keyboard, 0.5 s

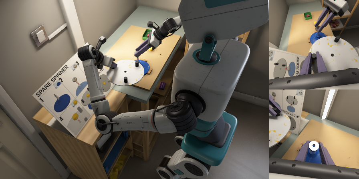R -23 780 1006, -69 72 10, 14 0 99, 39. L -154 733 844, 28 77 57, 90 0 -44, 17. Base. Camera 1783, -4 74 67, 100 5 0

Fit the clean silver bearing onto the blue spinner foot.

R> d1 f22 x15 L> x10
